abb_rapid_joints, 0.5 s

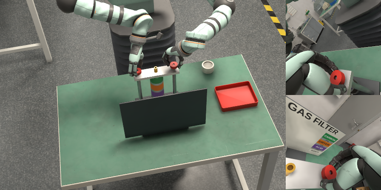R joints 104 39 -98 107 102 -105 159, 479 -79 227, 1 0 -100, 82 -57 1, 32, tips 13 17 104, 18 62 105, 3 62 105. L joints 71 33 -49 70 147 -118 -39, 479 71 226, 0 -1 -100, 63 77 -1, 32, tips 13 -17 104, 18 -62 105, 4 -61 105. Torso joints 341. Base. Camera 1727 -168 1479, -66 5 -75, 17 98 -8
T_ROB_R: MoveAbsJ [104.1,39.2,-97.7,106.6,102.1,-105.1,159.3], vmax, fine, tool0;
T_ROB_R: g_MoveTo 32.3;
T_ROB_R: Set_thumb [13.2,17.4,104.3];
T_ROB_R: Set_index [17.7,62.2,105.0];
T_ROB_R: Set_middle [3.3,62.3,104.9];
T_ROB_L: MoveAbsJ [71.4,32.7,-48.6,69.7,146.9,-118.3,-39.2], vmax, fine, tool0;
T_ROB_L: g_MoveTo 32.0;
T_ROB_L: Set_thumb [12.6,-16.9,104.3];
T_ROB_L: Set_index [18.1,-61.6,105.4];
T_ROB_L: Set_middle [3.7,-61.4,105.1];
Set_torso [341.3];
Set_base [0.0,0.0,0.0];

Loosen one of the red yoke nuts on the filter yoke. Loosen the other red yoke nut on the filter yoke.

T_ROB_R: MoveAbsJ [98.7,45.1,-92.5,112.1,90.2,-98.1,140.1], vmax, fine, tool0;
T_ROB_R: g_MoveTo 10.0;
T_ROB_R: Set_thumb [13.8,34.7,100.4];
T_ROB_R: Set_index [17.7,51.0,103.2];
T_ROB_R: Set_middle [3.3,55.5,104.1];
T_ROB_L: MoveAbsJ [66.8,36.8,-45.3,79.7,135.0,-104.9,-27.0], vmax, fine, tool0;
T_ROB_L: g_MoveTo 10.4;
T_ROB_L: Set_thumb [13.5,-31.6,101.4];
T_ROB_L: Set_index [17.2,-50.8,103.6];
T_ROB_L: Set_middle [3.8,-55.6,104.2];
Set_torso [340.4];
Set_base [-0.1,0.0,0.0];
